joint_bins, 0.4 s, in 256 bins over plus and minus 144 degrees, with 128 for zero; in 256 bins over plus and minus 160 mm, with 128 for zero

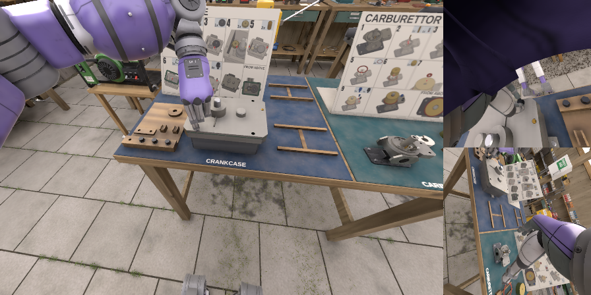R joints 80 137 -31 129 -47 46 137, 348 -386 242, 27 -32 -91, 76 65 0, 96, tips 15 -12 123, 21 106 124, 4 106 125, -13 107 122. L joints 131 32 -93 81 135 -105 -105, 456 109 106, -5 -2 -100, 94 33 -5, 5, tips 15 -33 124, 16 -61 125, 6 -45 63, -10 -42 56. Torso joints 341. Base. Camera 186 10 352, 63 8 -77, 13 -99 0

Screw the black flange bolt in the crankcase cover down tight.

128 128 128 128 128 128 128 255 128 128 128 128 128 128 128 128 128 128 128 128 130 141 126 141 128 152 156 23 128 129 128 127 127 129 128 129 132 128 130 133 128 128 128 128
